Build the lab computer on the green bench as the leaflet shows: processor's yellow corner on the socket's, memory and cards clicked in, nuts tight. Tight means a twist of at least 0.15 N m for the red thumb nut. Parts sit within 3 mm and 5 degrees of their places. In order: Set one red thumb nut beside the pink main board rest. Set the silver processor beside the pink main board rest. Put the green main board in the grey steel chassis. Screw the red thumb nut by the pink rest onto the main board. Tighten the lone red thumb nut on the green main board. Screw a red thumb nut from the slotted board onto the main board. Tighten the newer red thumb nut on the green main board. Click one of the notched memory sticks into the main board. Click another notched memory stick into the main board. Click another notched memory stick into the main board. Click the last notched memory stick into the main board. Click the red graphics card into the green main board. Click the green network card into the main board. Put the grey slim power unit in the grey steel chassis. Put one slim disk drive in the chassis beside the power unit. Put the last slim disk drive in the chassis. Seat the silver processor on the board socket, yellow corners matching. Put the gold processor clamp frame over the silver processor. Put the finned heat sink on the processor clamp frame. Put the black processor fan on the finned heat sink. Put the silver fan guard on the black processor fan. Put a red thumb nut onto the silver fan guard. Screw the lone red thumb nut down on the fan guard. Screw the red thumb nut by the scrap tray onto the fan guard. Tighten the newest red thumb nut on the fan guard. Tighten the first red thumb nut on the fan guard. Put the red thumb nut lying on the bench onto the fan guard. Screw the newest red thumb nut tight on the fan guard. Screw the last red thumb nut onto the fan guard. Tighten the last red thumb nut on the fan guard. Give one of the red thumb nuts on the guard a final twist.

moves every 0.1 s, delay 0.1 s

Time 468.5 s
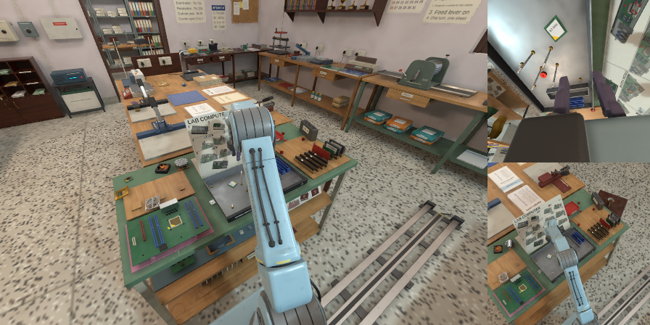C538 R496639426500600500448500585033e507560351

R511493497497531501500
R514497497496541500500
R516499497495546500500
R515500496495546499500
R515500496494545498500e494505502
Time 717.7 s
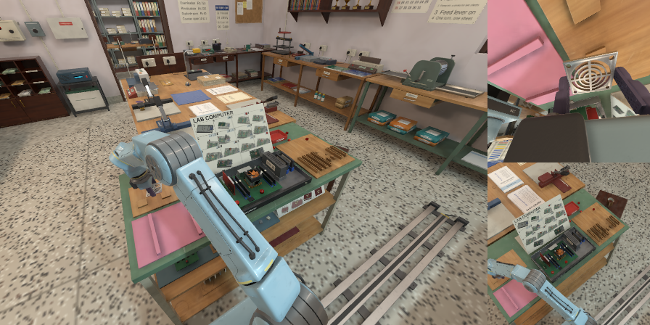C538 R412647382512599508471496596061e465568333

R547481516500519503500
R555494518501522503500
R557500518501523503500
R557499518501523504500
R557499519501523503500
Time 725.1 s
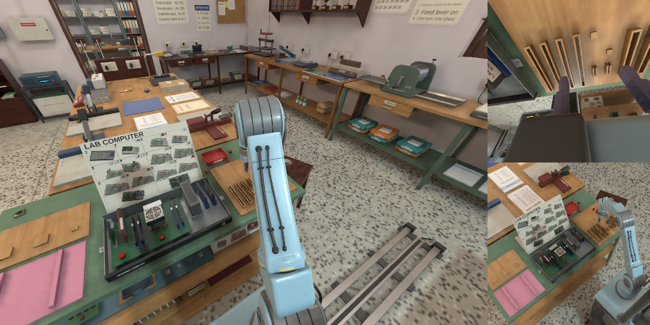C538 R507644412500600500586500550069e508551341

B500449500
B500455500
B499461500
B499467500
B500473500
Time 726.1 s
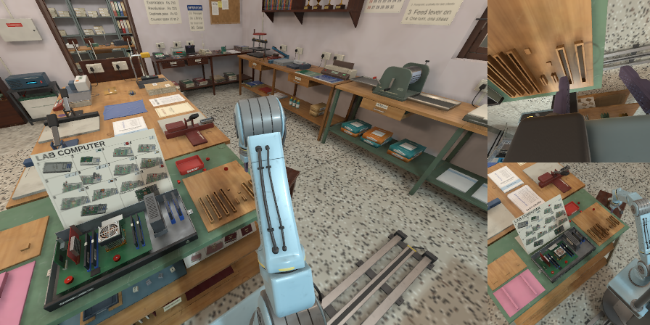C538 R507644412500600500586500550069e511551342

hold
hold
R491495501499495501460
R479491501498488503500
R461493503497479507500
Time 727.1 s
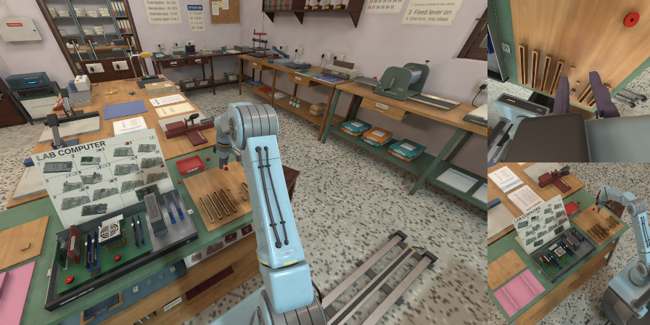C538 R475641414483598489540517590029e508557349

R439500503502468514500
R440500504503468515500
R440500504504469516500
R440501504505470516500
R441505504506471516500
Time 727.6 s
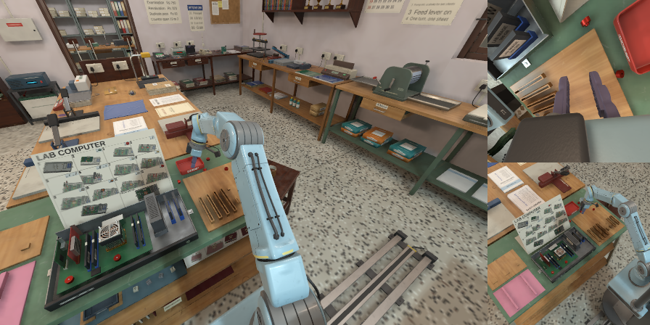C538 R442641417466592479476513596029e501572359

R447511503506474515500
R465525502504483511500
R484537501502492506500
R496533500
R499524500
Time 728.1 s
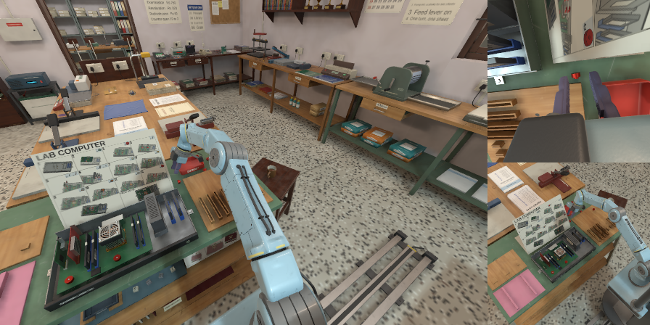C538 R423653418457586473445498583029e491593366

R500512500
hold
hold
hold
R502507500499500499500
R503515499497500499500
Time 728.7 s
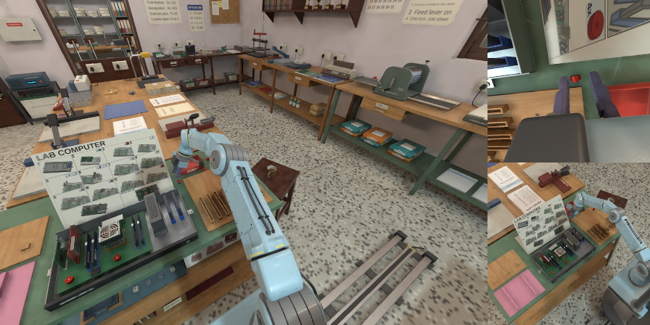C538 R423657418457586474445498583029e491595367

R503521498
R502522499498501500500
R501518500
R499514501
R499505501
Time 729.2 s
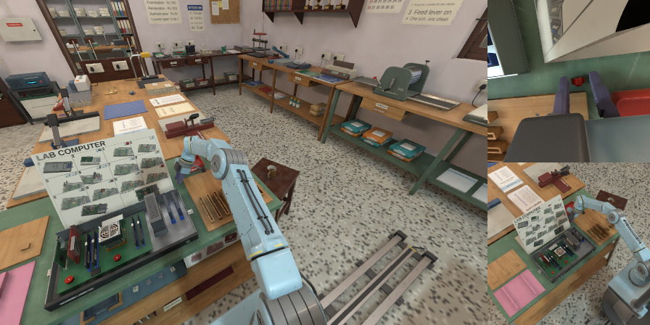C538 R424667417457585470446502584029e491601368

R499502501
hold
hold
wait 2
R500500500500500500471
hold
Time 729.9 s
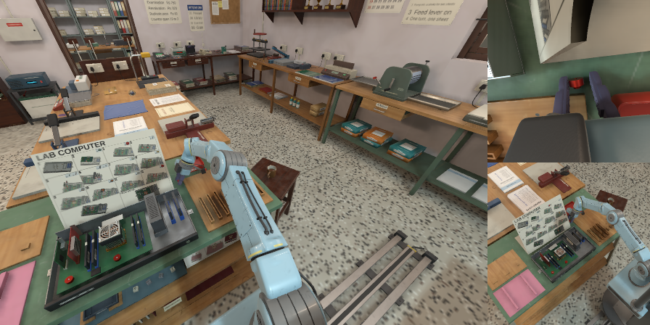C538 R424669418457586471446502584029e491603369

hold
hold
hold
hold
hold
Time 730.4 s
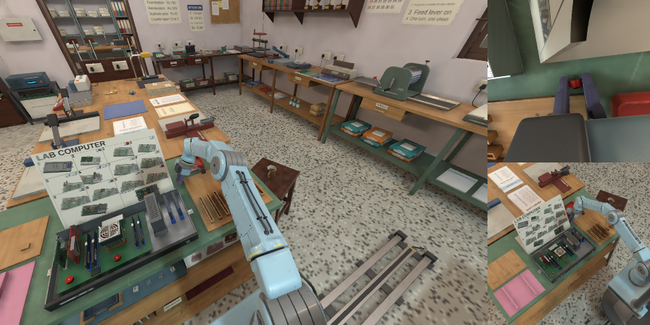C538 R424669418457586471446502584018e491603369

hold
R500487500
R501473500
R508460499501498500500
R518456498501495499500
R536467496501490499500
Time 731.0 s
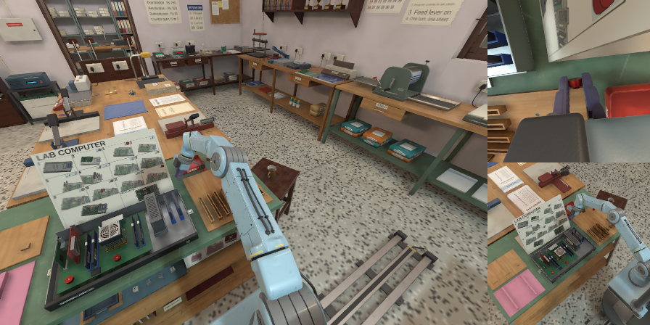C538 R425659417458586471445501583018e492596367

R552489493500486500500
R560501492500485500500
R557506491500486500500
R540520494500489500500
R522534497500494500500
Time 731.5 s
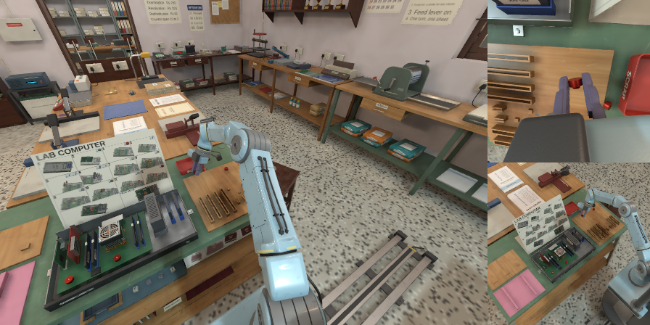C538 R451651414466587464427500568018e509582366

R508534498
R503524499500499500500
R501512500
R500504500
hold
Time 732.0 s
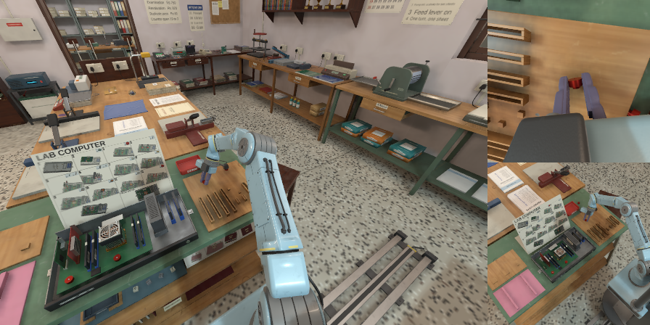C538 R457665413468587461423500564018e513588369

hold
hold
R500502500
R500504500
R500504500
R500504500
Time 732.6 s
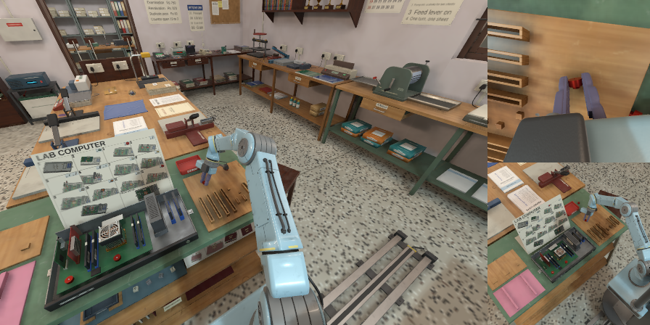C538 R457666413468587462423500564018e513588369

R500504500
R500500500
hold
hold
hold
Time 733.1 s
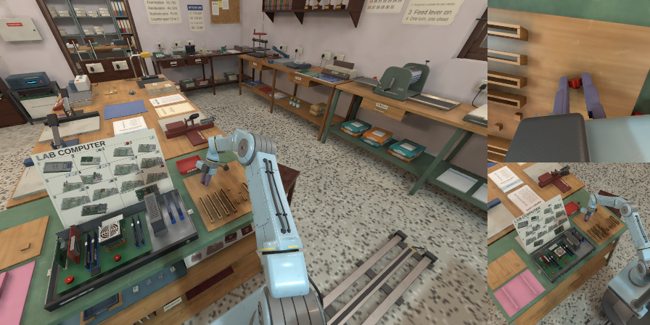C538 R457666413468587462423500564018e513588370

hold
hold
R499500500500500500510
hold
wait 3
R501497500
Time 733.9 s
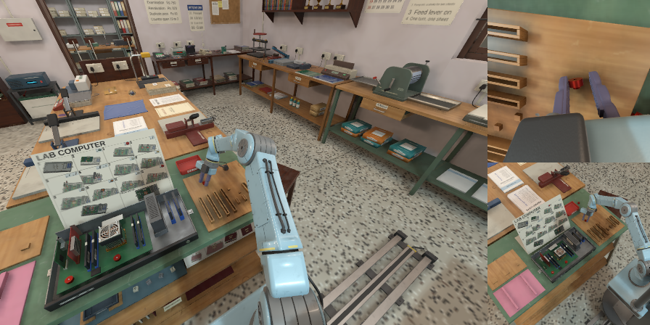C538 R456666413468587462423500564028e513588370

R501493499
R501488499
R500484500
R500488500
hold
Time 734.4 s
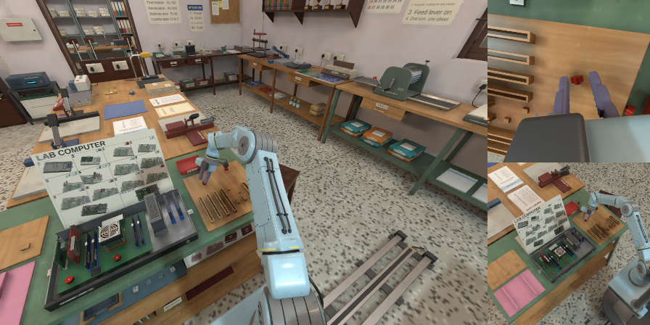C538 R457661412468587462423500564028e513586368

hold
R500490500504500496500
R500482501510500491500
R500486500522500482500
R502497500531500474500
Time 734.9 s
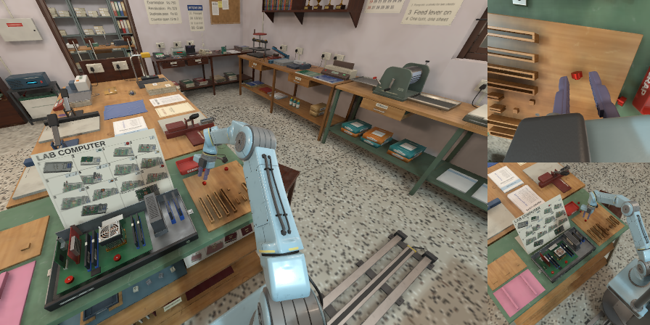C538 R457656413477593472423500564028e511580365

R501498500533499473500
R501498501532499474500
R501497501529500476500
R501497500529500477500
R500496500526499479500
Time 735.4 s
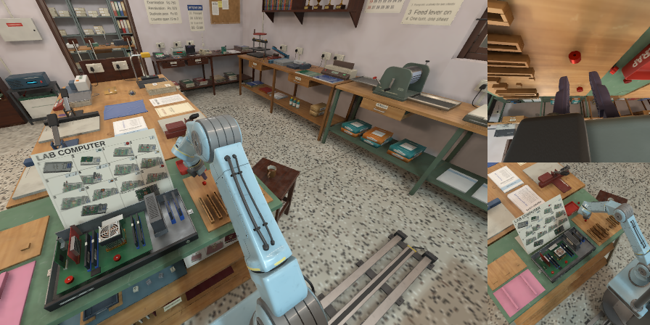C538 R458655413525593528424501565028e487563345

R500496500520499484500
R500498500514500489500
R500499500507500494500
hold
hold
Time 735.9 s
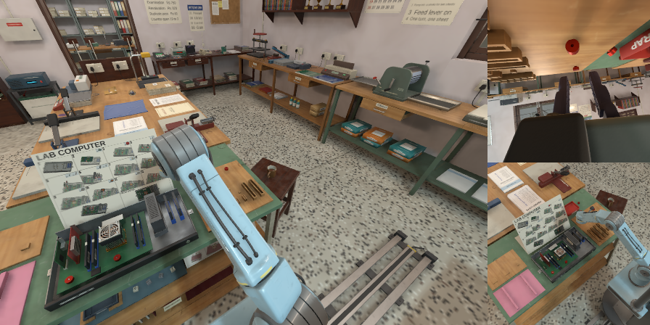C538 R458654413543574551423500564028e469564333

hold
R500506500
R500512500
R499518500499500501500
R500521500
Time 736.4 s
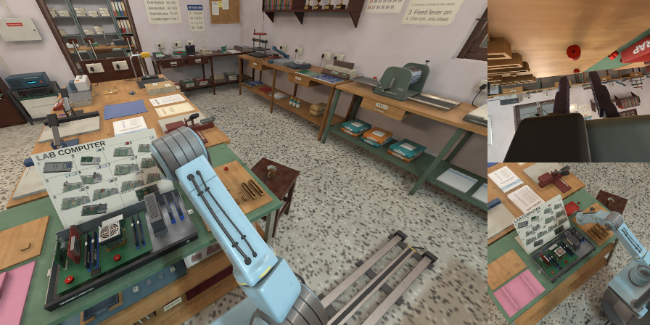C538 R458657413543574551423500564028e468566334

R500520501
R500517501
R499512501
R499507501
hold
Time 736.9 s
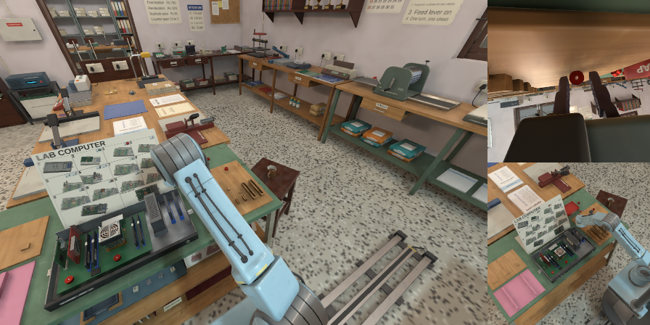C538 R457666413543575551424500564028e465571337

R499500500
R499500500
hold
hold
hold
R500500500500500500471
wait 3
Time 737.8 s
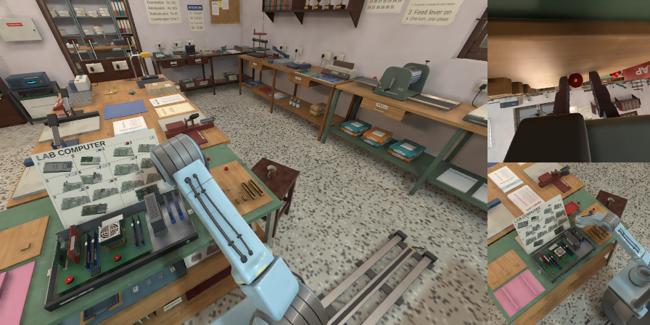C538 R457667413542575551424500564028e465572337

hold
hold
hold
hold
hold
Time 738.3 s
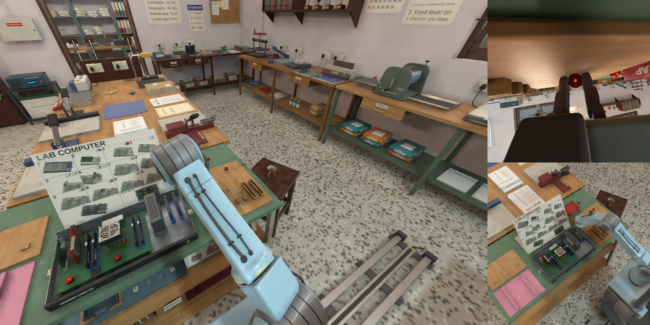C538 R457667413542575551424500564018e465572337

hold
R500486500
R500470500
R500453500
R498444499500500501500
R491446489498502506500
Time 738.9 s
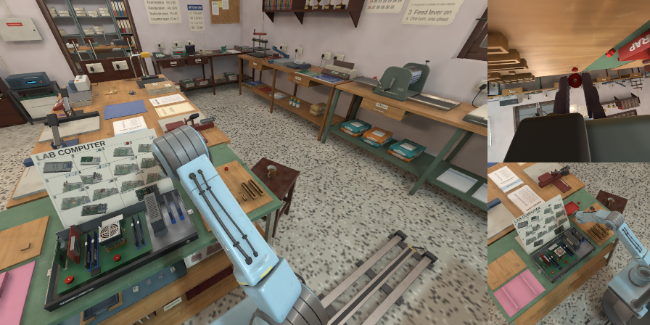C538 R457652413542575551423499564018e469565334

R480456478496503513500
R468478465494505520500
R459494453492507526500
R455502449490509528500
R454503449489509528500
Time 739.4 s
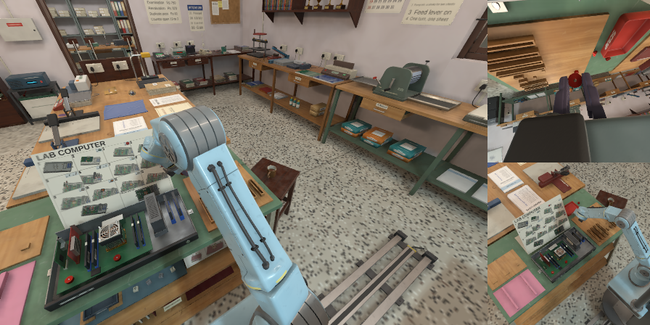C538 R441636395517590540433481572018e479550324

R454502449488509527500
R454501448486509527500
R455501448485509527500
R454501447484509527500
R453500447483509526500
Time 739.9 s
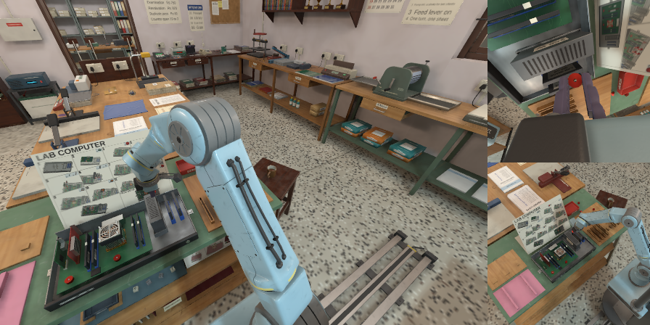C538 R416637367474595518459473587018e486544321

R454500448482509525500
R455500449482508524500
R455500449481508524500
R461506456482507521500
R469513465485505517500
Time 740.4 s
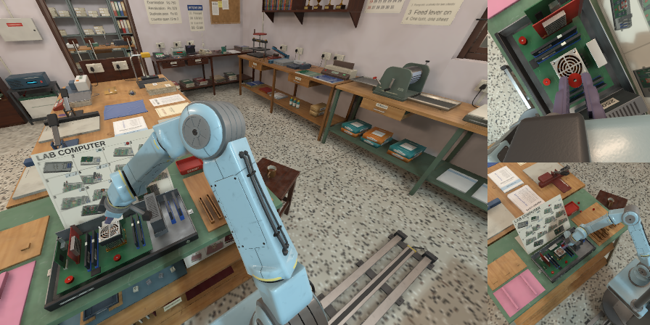C538 R391636339436577496482490598018e488547328

R481518478491503510500
R492519490496501504500
R499513497
R500506500
hold
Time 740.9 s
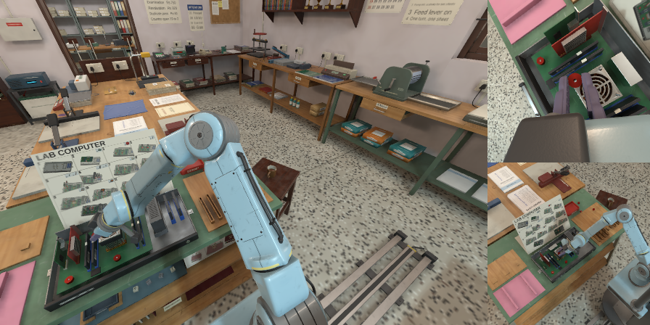C538 R384643331426567490486499599018e486559341

hold
hold
R501501499499500500500
R502502498
R502503499
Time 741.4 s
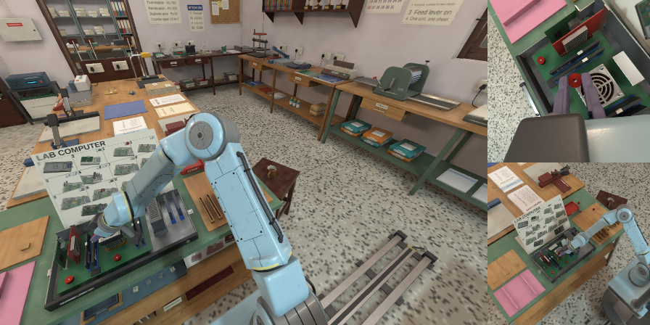C538 R384644331426567490486500599018e486559341

R500503499
R500502500
R501502501
hold
R499501501
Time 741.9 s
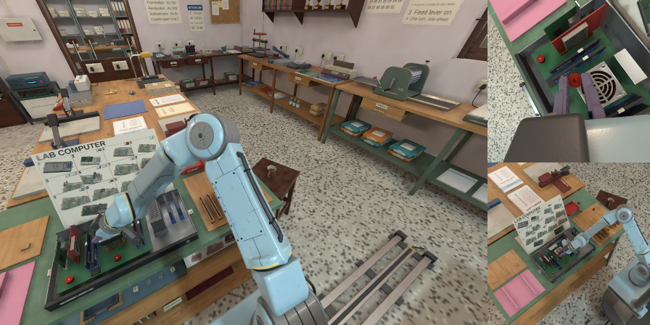C538 R385645331426567490486500599018e486560342

R498500500
R498500499
R498501498
R499501498
R500501499
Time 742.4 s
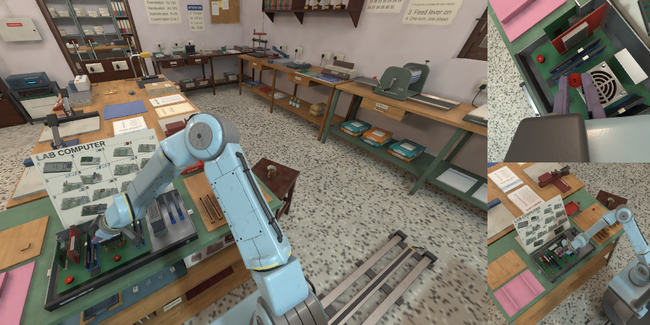C538 R385645331427567490486500599018e485560342

R501501500
hold
R500501502
R498501502
R498501500
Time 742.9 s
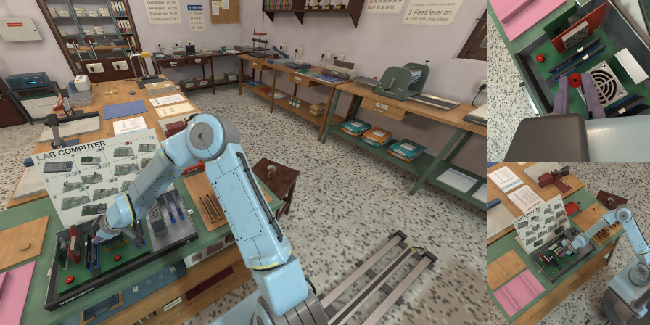C538 R385646331426567489486500599018e486560342

R499502500
R499503499
R499505500
R499504500
R499503500
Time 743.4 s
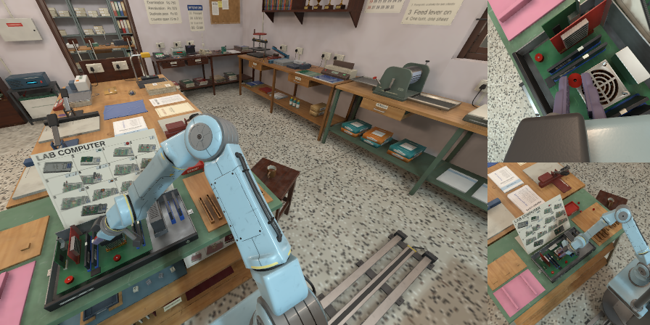C538 R385647331426567490486500599018e485561343

hold
hold
R500500500
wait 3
R500500500500500500510
R500500500500500500509
hold
hold
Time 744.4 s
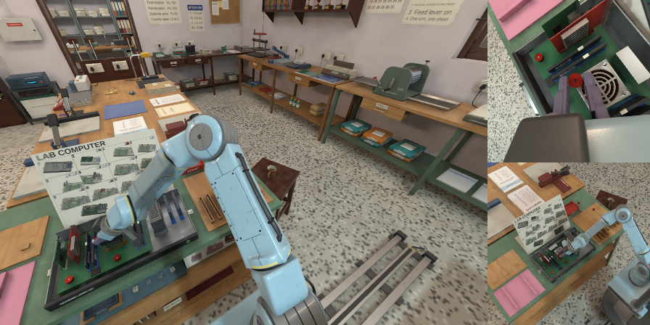C538 R385647331426567490486500599026e485561343

R499502500501500497500
R499503500502500488500
R499503500503500481500
R499501500503500479500e469482448
R500501500504500476500e469491453
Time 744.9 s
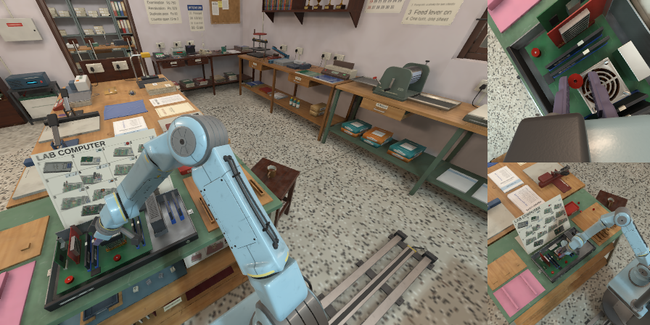C538 R385649330438578491486500599027e478555331

R501501500505500473500
R500500499505501472500
R501500500505501472500
R502499500505499473500
R503499500505483481500
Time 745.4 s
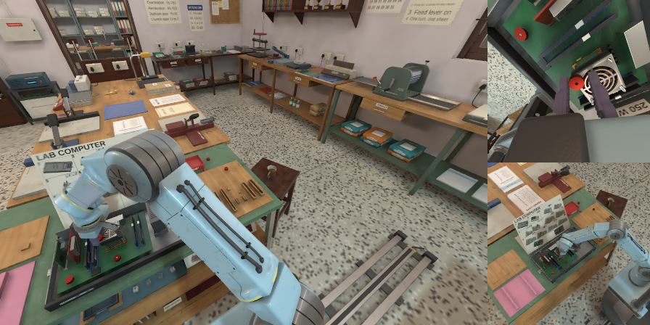C538 R385649330482598497487500599027e460556310

R504501501503460492500
R505501503501447498500
R505501504500446499500
R504501505500446499500e506502514
R502500505500446500500
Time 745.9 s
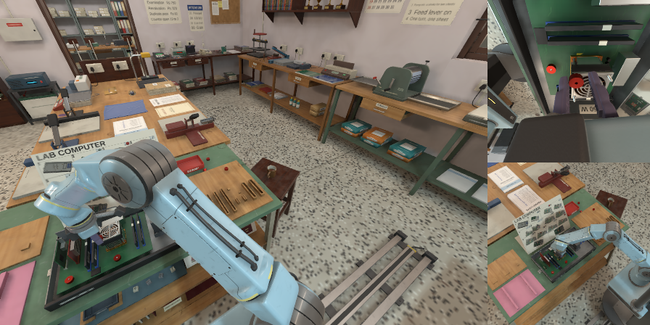C538 R387649331499600500425500567027e458560314

R500500503500459500500
R499500503500480500500
hold
hold
hold
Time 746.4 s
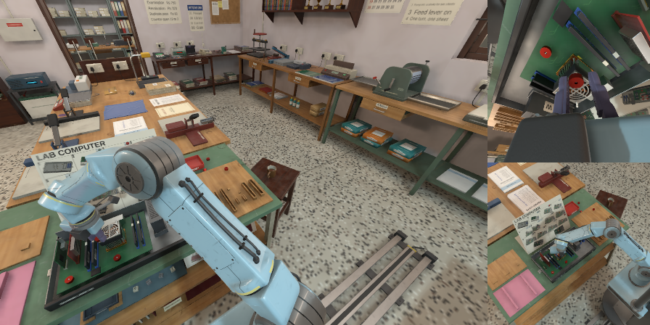C538 R388649333500600500401500514027e459561318

R498499500
R496499495
R493499490
R488499490
R484499494
R479499497
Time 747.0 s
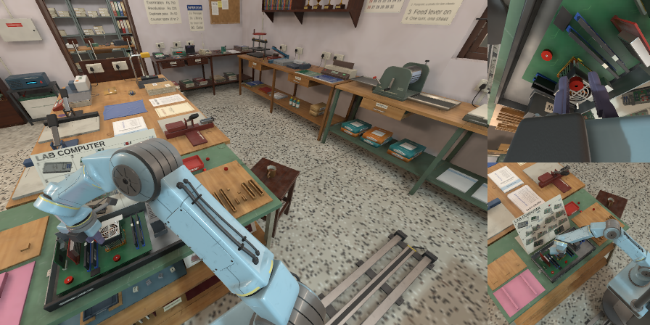C538 R387649331501600500401501515027e457562317

R475499500
R474499506
R496503500500500500500 B500500500
R496503500
R496503499500500501500
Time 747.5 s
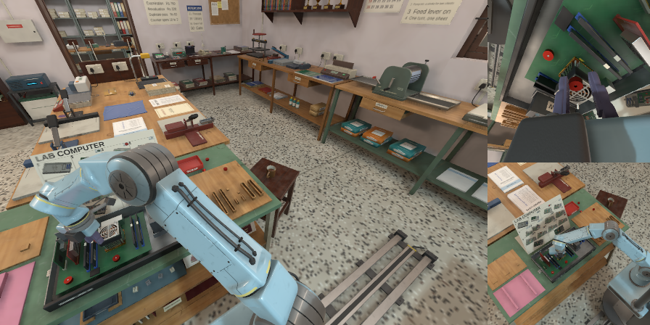C538 R387649331506600499402506516027e456564317

hold
hold
hold
R496500500
R497500500
R499500500
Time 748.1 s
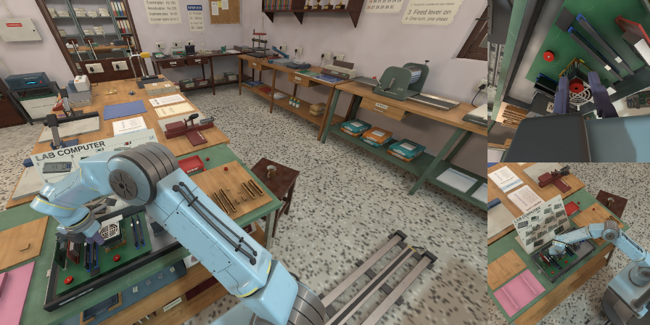C538 R387649331506600499402506516027e456564317

hold
R500499502500500503500
R501499506500500506500
R502498507500501506500
R501499503500501503500
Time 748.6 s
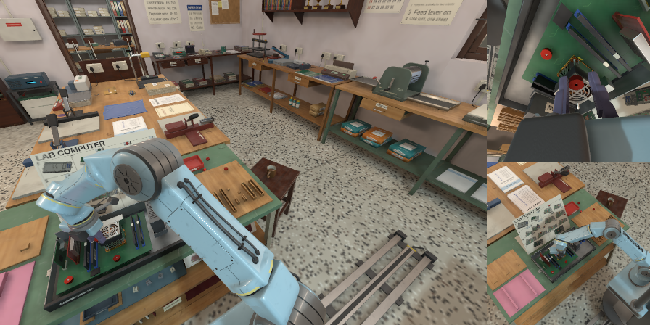C538 R388649332500600499401500516027e458562318

hold
R500500500
hold
R500500500500500500473
R499500500
R498499498500512499500
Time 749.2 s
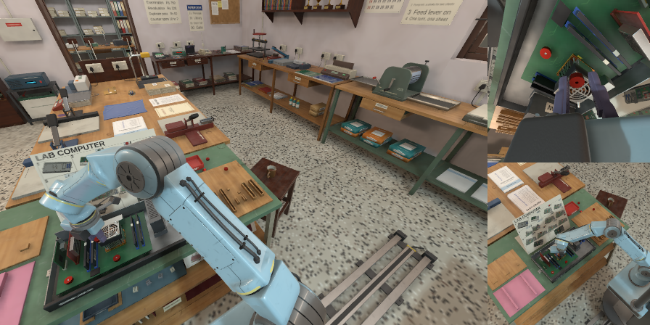C538 R388649332499600499401499516027e460561318

R498500497500534499500
R497500496500549500500
R497500496500553500500
R497500497500545500500
R497500499500532500500
